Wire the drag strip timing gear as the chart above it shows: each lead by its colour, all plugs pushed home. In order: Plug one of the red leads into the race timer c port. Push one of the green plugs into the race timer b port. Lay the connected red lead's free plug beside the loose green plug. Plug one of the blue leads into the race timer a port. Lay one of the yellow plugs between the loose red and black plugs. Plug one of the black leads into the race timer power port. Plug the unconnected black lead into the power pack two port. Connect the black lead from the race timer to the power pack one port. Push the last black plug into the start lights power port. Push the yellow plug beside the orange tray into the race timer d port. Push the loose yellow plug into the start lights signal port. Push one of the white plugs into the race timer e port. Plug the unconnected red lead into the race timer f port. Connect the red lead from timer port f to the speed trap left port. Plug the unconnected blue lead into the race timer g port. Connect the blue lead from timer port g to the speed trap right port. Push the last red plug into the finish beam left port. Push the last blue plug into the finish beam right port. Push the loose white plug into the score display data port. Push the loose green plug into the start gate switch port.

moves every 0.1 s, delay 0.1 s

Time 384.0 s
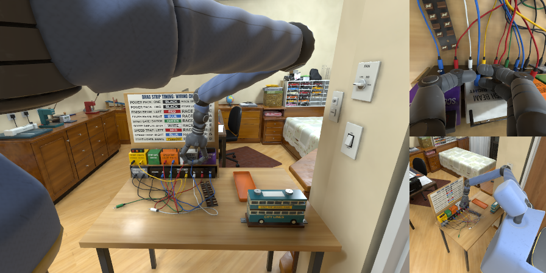C519 R479611478479597508402479502003t500485659i515509660m485513661e555484388

Rt500491501m500508500
R499498498t500496499i500504500m500504500
Rt500500499m500501500
hold
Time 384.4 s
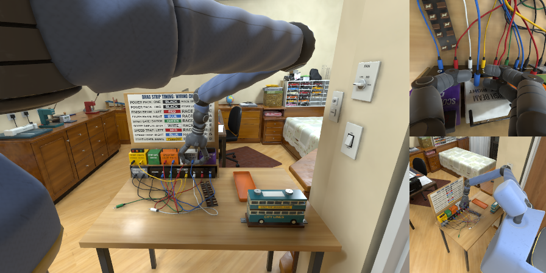C519 R479611478479597509402479502022t500476659i515521660m485521660e555483388

hold
hold
R501490494
R502482489t500504500i500496500m500496500
R498479483501497499500t500504498i500497499m500498499
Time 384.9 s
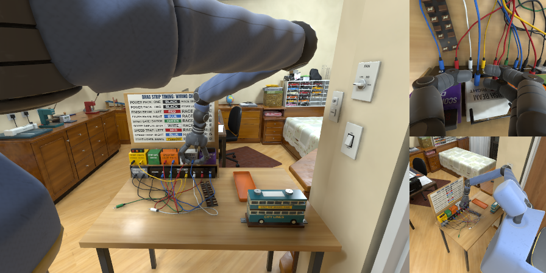C519 R479609477479597509402479502021t500478659i515521660m485521660e556483387

R492481477502491499500t500503500i500497500m500497500
R482487469504483498500t500503498i500497499m500497499
R474494461505476497500t500507496i500494497m500494497e503494495
R470498457506472497500t500500499i500499500m500499500e504495495
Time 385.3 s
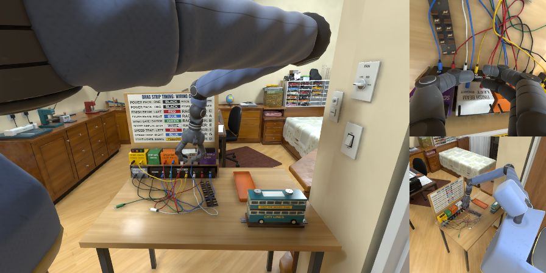C519 R474603466480598510403482483013t500482657i515517659m485517659e560480382

R471498458507471498500t500498502i500501501m500501501e506498493
R471499457507471499500e507500492
R472500458507471500500t500498502e505504493
R472502458507471501500m500501501e505506493
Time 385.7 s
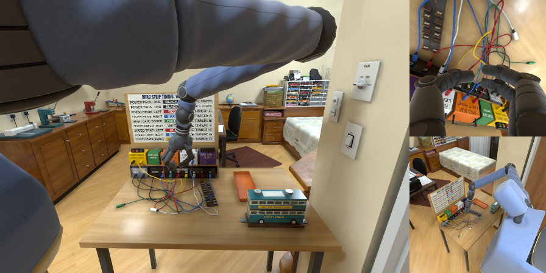C519 R462603448479597512419489443012t500482658i515517660m485517659e561478379

R471505459507472502500e506508493
R472515459506472503500e505512495
R474525460506473503500e504517497
R476533464505476504500e501523500
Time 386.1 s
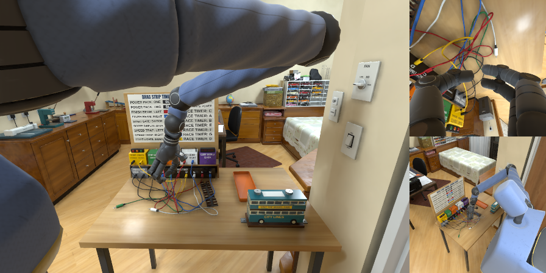C519 R450608431472595511450496414013t500481658i515517660m485517660e563481378

R481535471504480504500e501524500
R486530477503485503500e501521500
R491519485502490502500e502514499
R495509492e502507499
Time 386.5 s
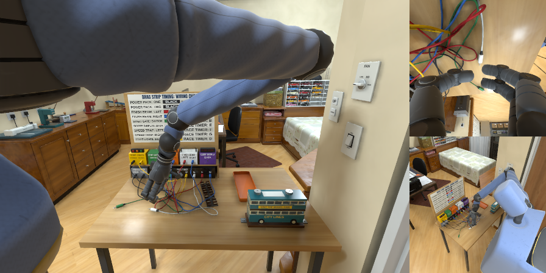C519 R442621420466594508475500403013t500481658i515517660m485518660e562489380

R498502497501499501500
R499499499
R499498499500500500500
hold
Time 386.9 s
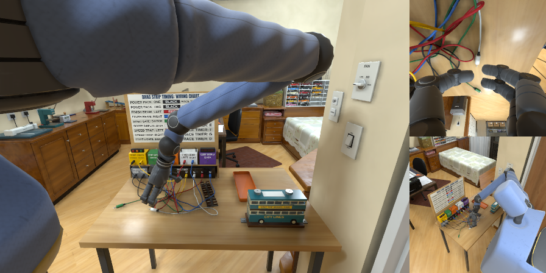C519 R441623419465593508477500403013t500481658i515517660m485518660e562491379

R499499500
hold
hold
hold
R500502498499500497500
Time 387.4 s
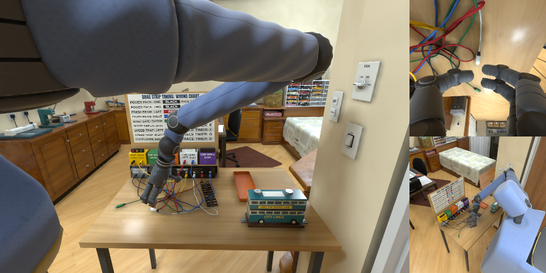C519 R441623419465593508477500403013t500481658i515517660m485518660e562491380

R500506498498501493500
R500510498498501489500
R500513497497501486500
R501513497497501486500
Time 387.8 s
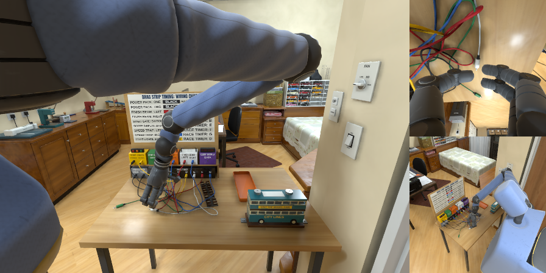C519 R442626419473596506477500403013t500481658i515517660m485518660e556490387

R501513497498501487500e469506529
R501513497498501490500e479515519
R500514497498500493500e485517513
R500514498e491513507
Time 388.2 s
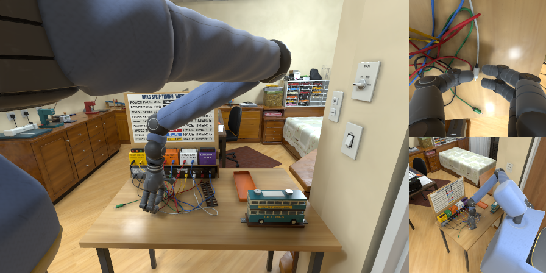C519 R443632418490599502475500403013t500481658i515517660m485518660e545493399

R500511499e496507503
R499506499e500505500
R499501499
hold
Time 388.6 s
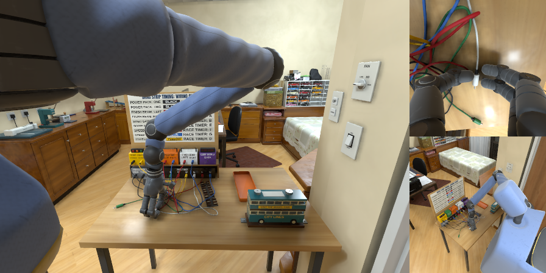C519 R443637418493600501475499403013t500481658i515517660m485518660e542497401

hold
hold
hold
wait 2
R499499499t500504500i500496500m500496500
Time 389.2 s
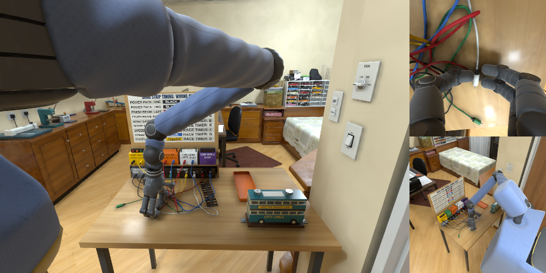C519 R443637418493600501475500403013t500481658i515517660m485518660e542497401

Rt500505500m500495500
Rt500505500i500495500m500495500
R499499499t500504500i500495500m500495500
Rt500498500i500495500m500500499
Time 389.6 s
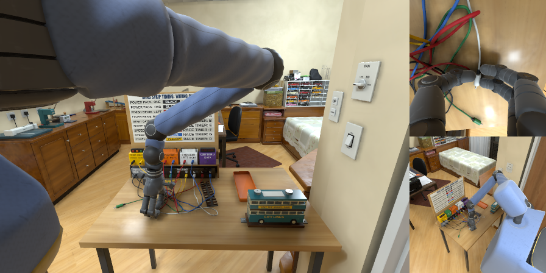C519 R443637418493600501475500403006t500485658i515513660m485514660e542497401

Rt500499500i500500501m500499500
Rt500503498i500498499m500497498
hold
Rm500497499
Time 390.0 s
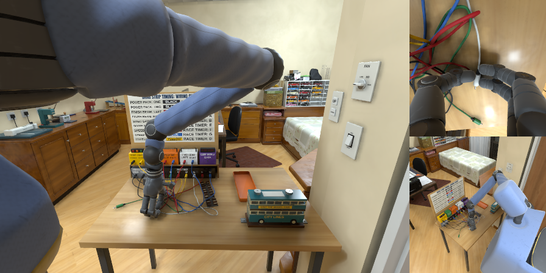C519 R443637418493600501475500403005t500485659i515511660m485513660e542497401

Rm500496499
Rt500504498i500498499
Rt500505497i500497498m500495498
hold
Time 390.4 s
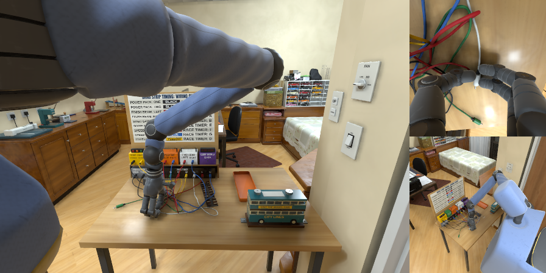C519 R443637418493600501475500403004t500485659i515511660m485513660e542497401

hold
Rt500506497i500496498m500494497
hold
Rt500507496
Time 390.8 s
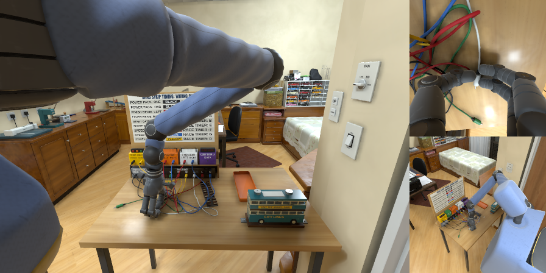C519 R443637418493600501475500403004t500485659i515510660m485513660e542497401

hold
Rt500508495i500495497m500493496
R499497499
R499488498
R499478494500501500500
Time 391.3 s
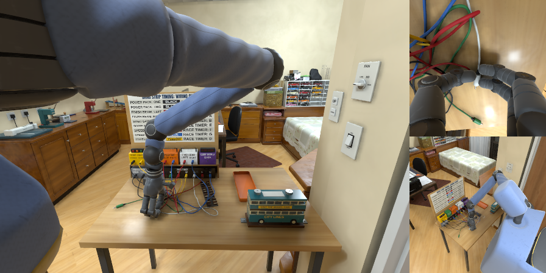C519 R443637418493600501475500403004t500485658i515510659m485513660e542497401

R499477479500505500500
R500484462500509500500e509495491
R504488451500512499500t500510495i500493497m500491496
R508485450500514499500t500511494i500492496m500490495
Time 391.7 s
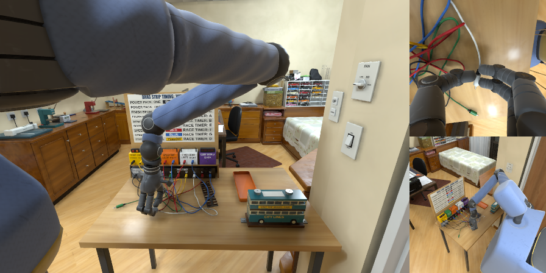C519 R443629409493600502469500405004t500485658i515510659m485513660e545493399

R518476463500515500500t500512493
R529466479500515500500t500513492i500491495m500489494e537481462
R535460495499514500500
R535460505499513500500m500488494
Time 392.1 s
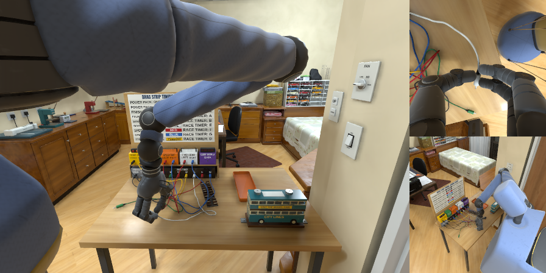C519 R451620394494600505449501414003t500486659i515510660m485513661e555489388

R536460511499513500500
R536461516500513499500
R535463521500513499500e525484457
R534466526500513499500e519488463
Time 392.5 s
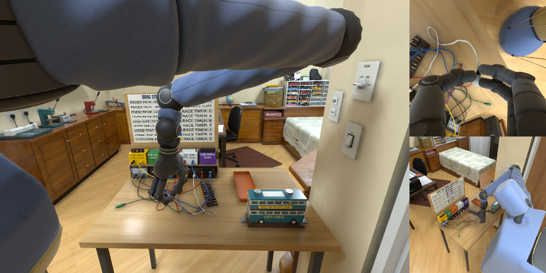C519 R469601398494600506432500427003t500486659i515510660m485513661e572479363

R534468532499513499500e515491469
R532472536499512499500e512493477
R530475540500512499500e506494486
R529478542500513499500e503494492
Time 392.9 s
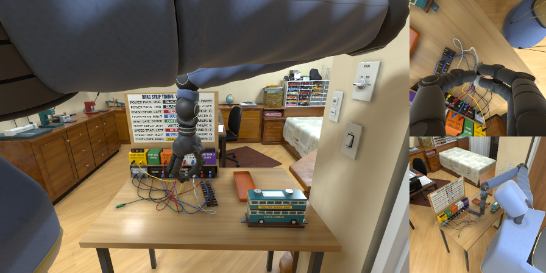C519 R482590410495600506420500439003t500486659i515510660m485513661e576477354

R527481544501513499500
R525483547501513499500
R519490549500514499500
R512498552501515499500e486492525
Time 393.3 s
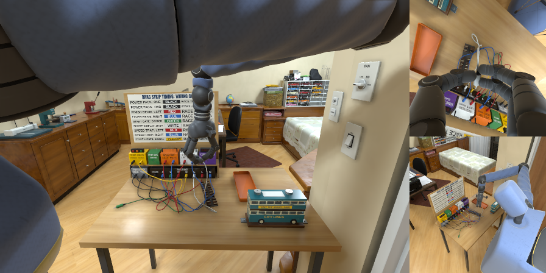C519 R495582428496600507410500456003t500486659i515510660m485513661e576474353

R505507553501516498500
R501513552501515499500
R499524546501514499500
R499533539502512499500
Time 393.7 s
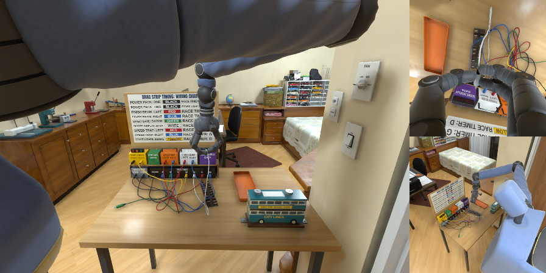C519 R499585451498600506403500477003t500486659i515510660m485513661e569472367

R499541530502509499500e483514527
R499544523502507499500e485515523
R498537515502505500500
R498527510502503500500
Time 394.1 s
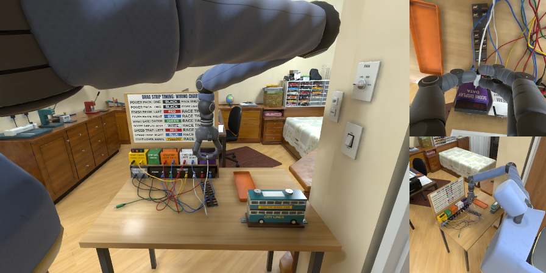C519 R499601466500600507400501492003t500486659i515510660m485513661e561476379

R499513504
hold
R499498499501500500500
hold
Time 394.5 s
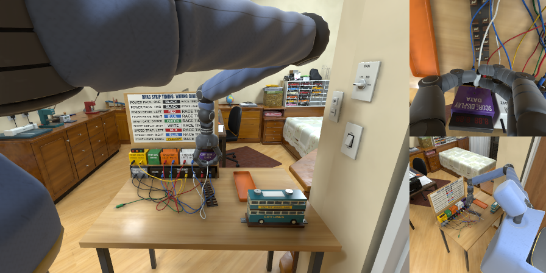C519 R499609468500600508400501494003t500486659i515510660m485513661e559480382

hold
hold
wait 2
R499500503500501500500t500515491i500489494m500486493
R499502507t500515490
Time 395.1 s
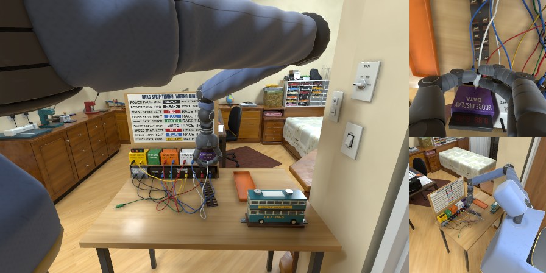C519 R499609469500600508400501494003t500486659i515510660m485513661e559480382

R498503508500501500500m500486492
R498503508500502500500t500516490i500488493m500485492
R499502507
R500500506
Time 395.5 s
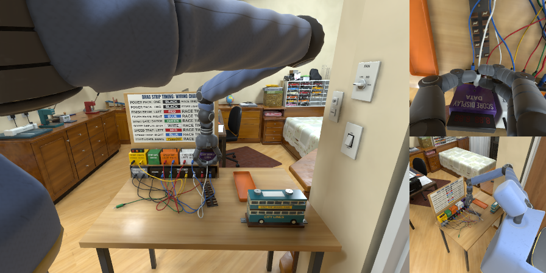C519 R499611472500600508400500497003t500486659i515510660m485513661e557481385

R500499505
R500498505
hold
hold
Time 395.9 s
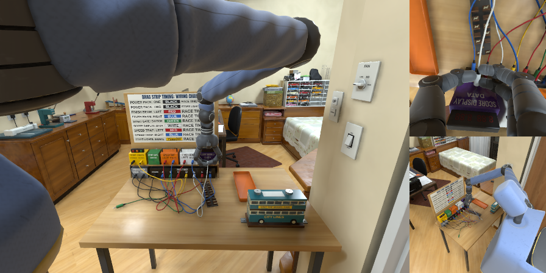C519 R499611475500600508400500497003t500486659i515510660m485513661e556481386

hold
R499498503
R499497506
R498497508
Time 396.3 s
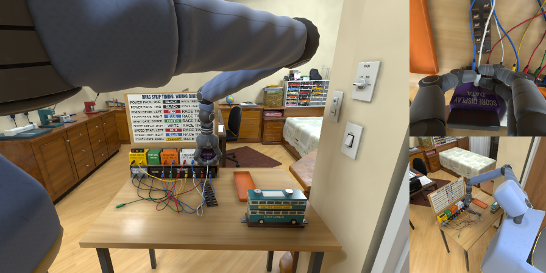C519 R499611476500600508400500497003t500486659i515510660m485513661e556482387

R498497508
R499496509
R499497509
hold
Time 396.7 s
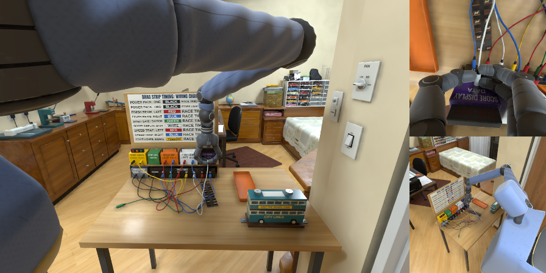C519 R499611478500600507400500497003t500486659i515510660m485513661e555482388

hold
R499498503e498498502
R499498500
R499498498t500510493i500493495m500490494
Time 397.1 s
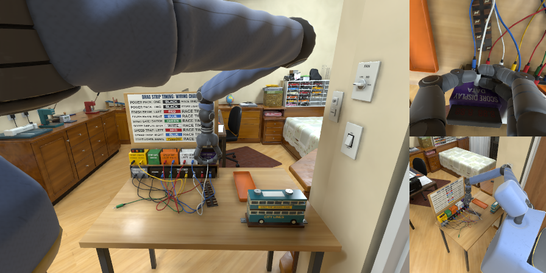C519 R499611478500600508400501497003t500486659i515510660m485513661e554481388

R499498498t500499498i500503498m500500497
R499498498t500492501i500510500m500507499
R499498498t500491501i500512500m500509499
Rt500491500
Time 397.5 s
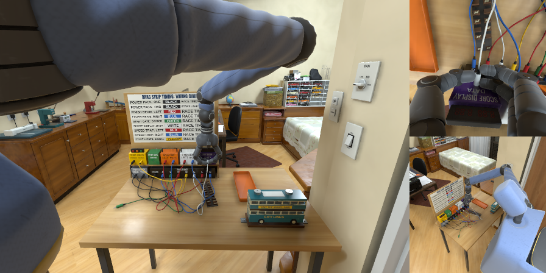C519 R499611478500600508400500497010t500482659i515515659m485516660e555481388

Rt500497499i500504500m500504500
hold
hold
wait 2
R499490494
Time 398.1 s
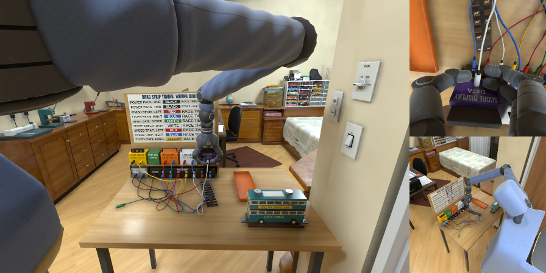C519 R499611477500600508400500497022t500477658i515521660m485521660e555481388

R498481488t500504500i500496500m500496500
R492478482501496500500t500505498i500498499m500498499
R484480478501491500500t500503500i500497500m500497500
R471487477502482500500t500503499i500498499m500498499e503495496
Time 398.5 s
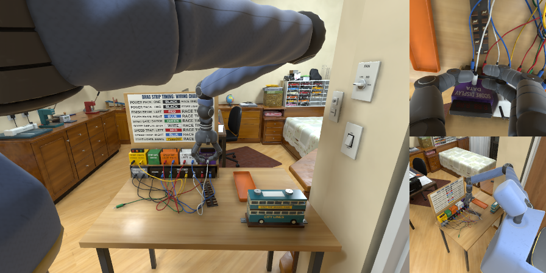C519 R497605472500600509400501493016t500481658i515519659m485519659e558479384

R458495477503474501500t500507497i500494498m500494498e500496500
R451499476503470501500t500500499i500499500m500499500e498499503
R450499476503470502500t500503499i500496499m500496499e497502504
R452498477503470503500t500496503i500502502m500502502e495501505
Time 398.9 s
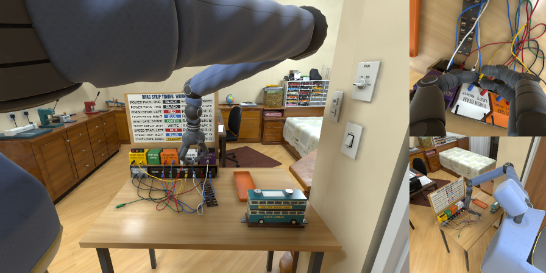C519 R479603463495599513410501456009t500484656i515516658m485516658e558476383

R452498476503470503500e496501505
R451498476503470504500e494502507
R452498477502470504500e491502510
R452499477502469505500t500499500e489503511
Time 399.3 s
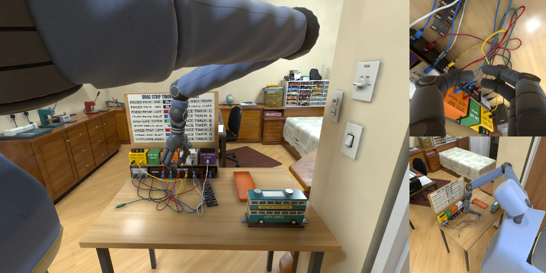C519 R459603453486598513437501422013t500482659i515517660m485517660e555476387

R451499477501469505500
R451498477501470505500
R451499478501470505500e482502518
R452502477500470505500e477503521
